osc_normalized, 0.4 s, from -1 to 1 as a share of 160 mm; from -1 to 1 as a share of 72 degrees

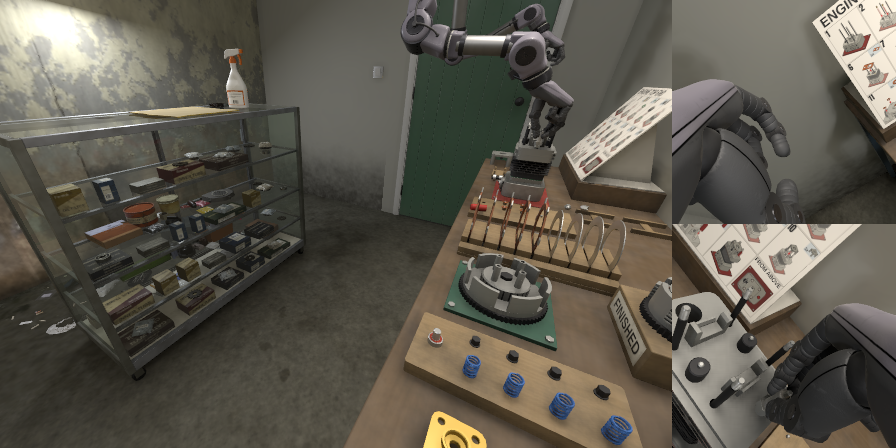R 437 -358 1010, -1 0 -100, 93 38 -1, 1, tips 15 38 124, 21 55 125, 5 52 124, -12 42 56, -28 40 50. L 430 315 1197, 0 0 -100, -100 0 0, 10, tips 16 -29 108, 22 -64 110, 5 -44 74, -11 -40 66, -27 -38 59. Base. Camera 360 -1369 1143, -45 76 -46, 86 51 1

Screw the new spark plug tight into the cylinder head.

[0.005, 0.006, 0.006, -0.004, 0.000, -0.674, 1.00, 0.000, 0.000, 0.000, 0.000, 0.000, 0.000, 0.000, 0.000, 0.000, 0.000, 0.000, 0.000, 0.000, 0.000, 0.000, 0.000, 0.000, 0.000, 0.000, 0.000, 0.000, 0.79, 0.000, 0.000, 0.000, 0.000, 0.000, 0.000, 0.000, 0.000, 0.000, 0.000, 0.000, 0.000, 0.000, 0.000, 0.000, 0.000, 0.000, 0.000]
